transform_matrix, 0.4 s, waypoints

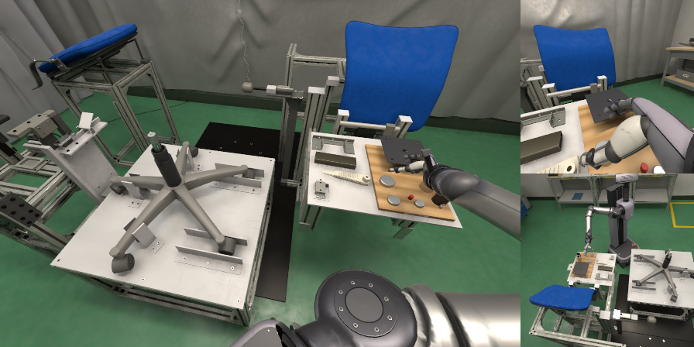R 236 -659 119, 76 -1 -65, -1 -100 0, 70, tips 13 -3 105, 20 80 106, 5 80 105, -8 34 55. Base. Head -35 48. Camera 113 -48 581, 55 -38 -74, -57 -82 0
matrix: 0.649 -0.005 0.760 0.236 -0.001 -1.000 -0.006 -0.659 0.760 0.003 -0.649 0.119; gripper: 0.070; thumb: 0.013 -0.003 0.105; index: 0.020 0.080 0.106; middle: 0.005 0.080 0.105; ring: -0.008 0.034 0.055
base: 0.000 0.000 0.000
head: -0.612 0.838

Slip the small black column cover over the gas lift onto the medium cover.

matrix: 0.639 -0.146 0.756 0.065 -0.094 -0.989 -0.112 -0.724 0.764 0.001 -0.646 0.104; thumb: 0.013 -0.002 0.105; index: 0.020 0.080 0.105
